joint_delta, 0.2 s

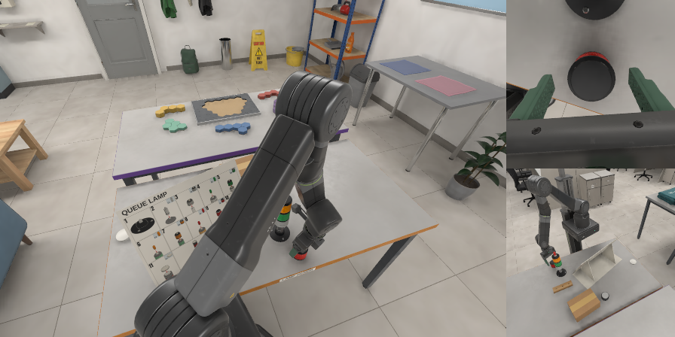R joints 73 58 96 26 27 -108, 173 -413 61, 20 4 -98, 20 -98 0, 85. Torso joints 528. Base. Head -31 43. Camera -99 -46 834, 62 -38 -68, -52 -85 0

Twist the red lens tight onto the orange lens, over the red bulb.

R500528492516480481498 B500500500
